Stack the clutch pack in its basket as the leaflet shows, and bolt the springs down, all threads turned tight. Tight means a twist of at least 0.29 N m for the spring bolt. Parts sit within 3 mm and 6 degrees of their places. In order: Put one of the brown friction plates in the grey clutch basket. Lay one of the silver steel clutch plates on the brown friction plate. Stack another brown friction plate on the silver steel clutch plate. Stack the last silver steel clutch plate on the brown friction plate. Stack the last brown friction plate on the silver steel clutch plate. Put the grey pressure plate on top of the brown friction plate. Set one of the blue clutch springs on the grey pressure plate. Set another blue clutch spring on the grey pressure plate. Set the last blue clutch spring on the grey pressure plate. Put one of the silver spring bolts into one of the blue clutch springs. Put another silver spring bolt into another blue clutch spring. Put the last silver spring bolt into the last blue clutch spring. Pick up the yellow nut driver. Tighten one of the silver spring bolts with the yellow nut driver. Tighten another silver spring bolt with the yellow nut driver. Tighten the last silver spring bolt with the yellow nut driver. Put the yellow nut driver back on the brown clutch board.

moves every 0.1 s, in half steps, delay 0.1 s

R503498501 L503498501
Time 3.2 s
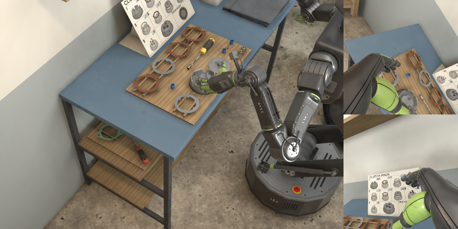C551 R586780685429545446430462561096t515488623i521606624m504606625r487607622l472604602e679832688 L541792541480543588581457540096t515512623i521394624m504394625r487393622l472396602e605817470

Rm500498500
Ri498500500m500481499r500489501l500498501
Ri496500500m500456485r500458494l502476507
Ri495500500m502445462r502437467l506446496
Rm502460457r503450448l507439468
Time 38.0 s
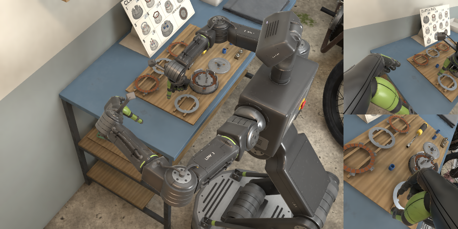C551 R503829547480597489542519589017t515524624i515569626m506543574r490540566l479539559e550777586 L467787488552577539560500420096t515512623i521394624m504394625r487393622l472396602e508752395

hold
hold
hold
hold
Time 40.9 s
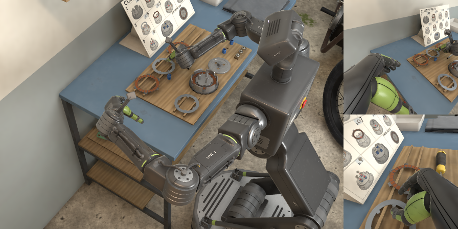C551 R501846617446577535555500584017t515524624i515570626m506543574r490540566l479539559e578791610 L467787488551576539560500420096t515512623i521394624m504394625r487393622l472396602e508752394

R499534511502500499500t500505500i500494500e505538490
R501528504e503532490
R503516501t500505500i500493500e504524492
R503506501t500504500i501493500
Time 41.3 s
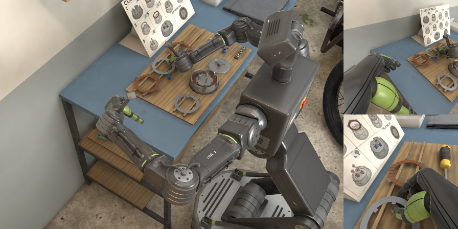C551 R501852618446577536555499584010t515529624i515564626m506543574r490540566l479539559e579798609 L467787488552576539560500420096t515512623i521394624m504394625r487393622l472396602e508752394

Rt500504500i501493500
R503502501
Rt499505500i500498499
Rt499504499i500495498
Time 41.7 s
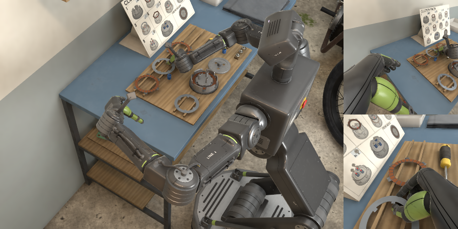C551 R501852618446576535555500584005t516531625i516558626m506543574r490540566l479539559e579798608 L467787487552576539560500420096t515512623i521394624m504394625r487393622l472396602e508752395

Rt500508498i501491497m500500498r500500498l500500498
Rt500511496i502488496m500500497r500500497
Rt500510497m500500497r500500497l501500497
R503498501498500501500m500500497r500500497
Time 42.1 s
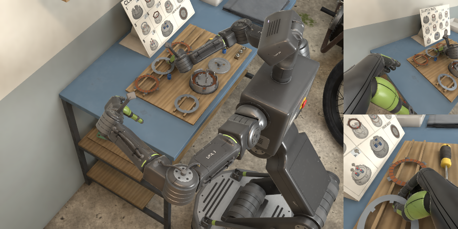C551 R501853618446577535555500584000t517537623i517549623m506543571r490540563l479539557e579798608 L467787488552577539560500420096t515512623i521394624m504394625r487393622l472396602e508752395

R503494501494498500500m500500497r500500497l501501498
R503490501489498498500t499504499i500497499m500500497r500500497l500500498e510504505
R501486502480496496500t499501500i500500501m500500497r500500497l500500498e517508507
R501484502473492495500t499499501i499504502m500500505r500500505l500499504
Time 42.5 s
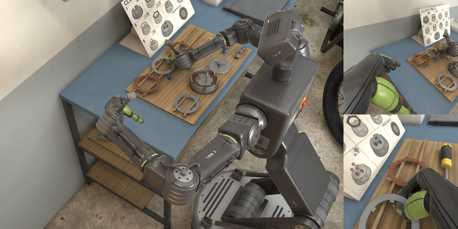C551 R501852618447580527553506584000t516537623i517550624m506544568r490540560l479540554e582799610 L467787488552576539560500420096t515512623i521394624m504394625r487393622l472396602e508752394

R499480503468490494500t500501500i500502500m500500503r500501503l500500503
R499480503466490495500t500503499i500499499m500500501r500501501l500500501
R499482503466490495500i500499499m500500497l500501498
R499480504466490493500i500499500r500501498
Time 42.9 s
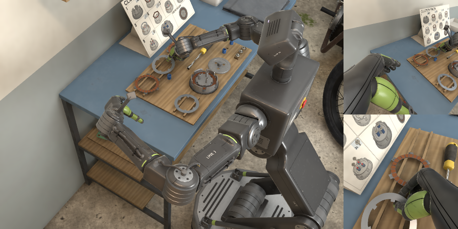C551 R500849617449586506549523584000t516538623i517551624m506544570r490541562l479540557e585797612 L467787488552576539560500420096t515512623i521394624m504394625r487393622l472396602e508752394

R497480503466490493500t500502500i500498500m500500498r500501498l500501498
R499482503466492495500t500503500
R499482503468492494500t500502500
R499482504468490494500
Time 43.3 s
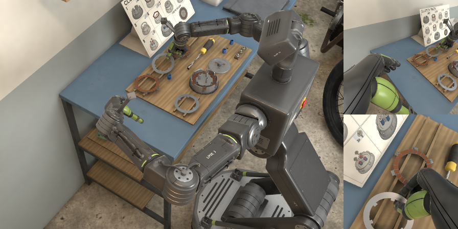C551 R500845617454586478544543578000t516539624i517551624m506544568r490542560l478541554e586793614 L467787488552576539560500420096t515512623i521394624m504394625r487393622l472396602e508752394

R499482503466490495500t500501500i500501500m500500501r500499501l501499501
R499484503466492495500t499498500i499505500m500499503r500498503l501498503
R498484501468492494500t500496501i499507501m500498504r500498504l500499504
R499486503471492495500i499507501m500499504l500500504
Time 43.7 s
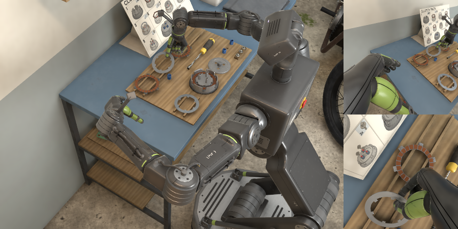C551 R499841616460580454542560568000t515537624i516556625m506542571r490540563l479539557e584792613 L467787488551577539560500420096t515512623i521394624m504394625r487393622l472396602e508752394

R501490502478494497500r500500502l500500502
R501492502487496498500t500499500m500501502r500500502
Rr500501501
Rm500501501r500501501
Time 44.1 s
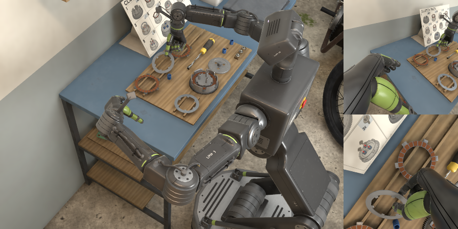C551 R499840616463574444541567562002t515535624i516560625m506543574r491540566l479539559e582791613 L467787488552577539560500420096t515512623i521394624m504394625r487393622l472396602e508753394

R504498499500500500500
hold
Ri500499500
hold
R503498503496500501500
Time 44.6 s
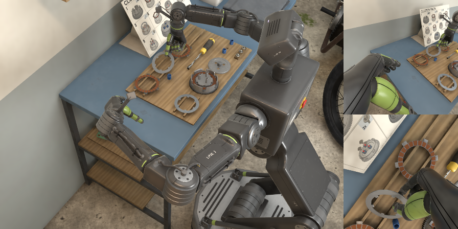C551 R499840616463574444541567562002t515535624i516560626m506543574r491540566l479539559e582791613 L467787488552576539560500420096t515512623i521394624m504394625r487393622l472396602e508753394

R504498505493500504500
R508498506486500509500
R511498507480500511500
R510498509484500510500
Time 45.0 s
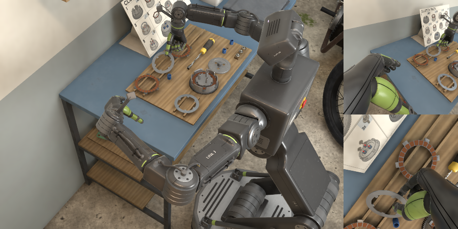C551 R499839616461570440538571558002t515535624i516560626m506543574r491540566l479539559e583792613 L467787488552576539560500420096t515512623i521394624m504394625r487393622l472396602e508753394

R506498506490500508500t500505500i501495500e510500505
R506500504493500504500
Rt500505500i501494500
R503502501t500505500i501494499
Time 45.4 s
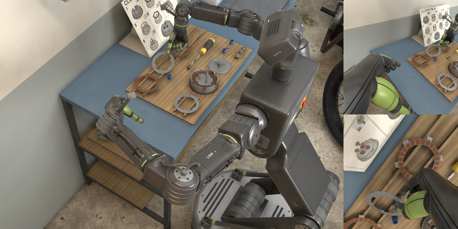C551 R500839618457562434534579551000t515539624i516556626m506543574r491540566l479539559e586793614 L467787488551577539560500420096t515512623i521394624m504394625r487393622l472396602e508752394

R503498501t500502499i500497499
R501484497499500503500t500509496i501490496m500500498r500500499l500500499
R497464492497500503500t502517492i503482492m500500497r500500497l501500497
R494438487493500504500t502521491i504478490m500500497
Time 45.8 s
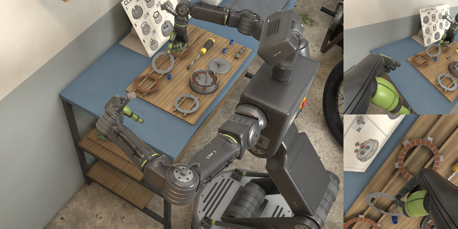C551 R500837617457561434534579551000t515541624i516553625m506544573r491540565l479539559e586792614 L467787488552576539560500420096t515512623i521394624m504394625r487393622l472396602e508752394

R494420481489498506500i504479490m500500497r499500497l501501497
R509424476489496506500m500500497r499500497l500500498
R527440474491494505500m500500497l500500498
R554464471492492503500m500500497r500500497l500500498
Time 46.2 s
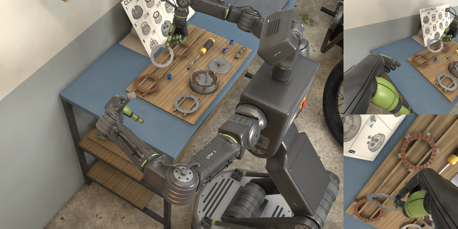C551 R500822613456555429530584546000t515541624i517552625m506544569r490540561l479539555e588788616 L467787488552576539560500420096t515512623i521394624m504394625r487393622l472396602e508752394

R576484468492490503500e569510523
R590496465492488503500t503521491m500500497r500501497l500501498e582510523
R595502463494486500500
R595504463494484500500m500500497r500501498l500501498
